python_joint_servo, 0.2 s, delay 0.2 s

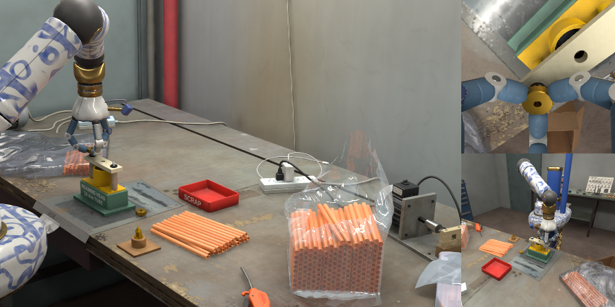R joints 7 47 57 95 -43 63 -136, 481 252 123, -1 0 -100, -95 -31 1, 20, tips 0 -18 132, 16 8 132, -15 9 132. Torso joints 480. Base. Camera -387 -1312 718, 61 72 -32, 77 -64 2
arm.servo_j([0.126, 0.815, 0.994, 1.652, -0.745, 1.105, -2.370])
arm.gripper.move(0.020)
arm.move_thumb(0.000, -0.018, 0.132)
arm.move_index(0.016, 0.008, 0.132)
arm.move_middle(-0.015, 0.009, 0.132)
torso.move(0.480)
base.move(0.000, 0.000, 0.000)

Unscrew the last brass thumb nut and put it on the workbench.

arm.servo_j([0.135, 0.827, 1.014, 1.650, -0.763, 1.116, -2.469])
arm.gripper.move(0.005)
arm.move_thumb(0.000, -0.013, 0.129)
arm.move_index(0.008, 0.003, 0.127)
arm.move_middle(-0.007, 0.005, 0.126)
